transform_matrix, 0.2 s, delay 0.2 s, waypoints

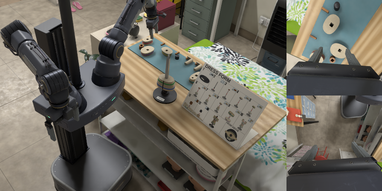R 322 -398 433, 0 0 -100, 0 100 0, 110. L 9 733 157, 17 3 -98, 17 -98 0, 73. Base. Camera 980 -887 1320, -40 62 -68, 83 56 3
right matrix: -1.000 0.000 -0.001 0.322 0.000 1.000 0.002 -0.398 0.001 0.002 -1.000 0.433; gripper: 0.110
left matrix: 0.969 0.175 0.174 0.009 0.172 -0.985 0.029 0.733 0.176 0.002 -0.984 0.157; gripper: 0.073
base: 0.000 0.000 0.000

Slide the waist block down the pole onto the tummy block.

right matrix: -1.000 0.000 -0.001 0.323 0.000 1.000 0.001 -0.399 0.001 0.001 -1.000 0.433
left matrix: 0.637 0.770 0.030 -0.077 0.769 -0.638 0.041 0.796 0.051 -0.003 -0.999 0.107
base: 0.000 0.000 -0.001
